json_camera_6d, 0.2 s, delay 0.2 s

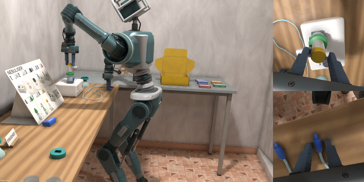R -209 -20 2061, -5 97 26, -12 25 -96, 27. L -441 -182 1822, -5 96 26, -90 -16 40, 40. Base. Camera 522, 4 -97 -25
{"right": {"position": [-0.209, -0.020, 2.061], "rotation": [0.992, 0.074, -0.102, -0.117, 0.248, -0.962], "gripper": 0.027}, "left": {"position": [-0.441, -0.182, 1.822], "rotation": [-0.422, 0.215, -0.881, -0.905, -0.158, 0.395], "gripper": 0.040}, "base": [0.000, 0.000, 0.000]}

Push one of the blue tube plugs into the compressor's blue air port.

{"right": {"position": [-0.209, -0.019, 2.061], "rotation": [0.992, 0.074, -0.102, -0.117, 0.249, -0.961], "gripper": 0.000}, "left": {"position": [-0.441, -0.182, 1.822], "rotation": [-0.423, 0.214, -0.881, -0.905, -0.157, 0.396], "gripper": 0.045}, "base": [0.000, 0.000, 0.000]}
